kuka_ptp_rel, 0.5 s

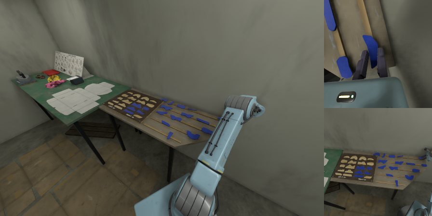R joints 64 56 -20 69 32 92 23, 357 -571 41, 60 25 -76, 45 -89 7, 22. Torso joints 420. Head -26 38. Camera 17 147 620, 71 -35 -62, -44 -90 0

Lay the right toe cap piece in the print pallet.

PTP_REL {A1 -10.38, A2 -5.83, A3 -0.61, A4 8.42, A5 5.54, A6 -7.39, A7 6.60}
GRIP(19.4)
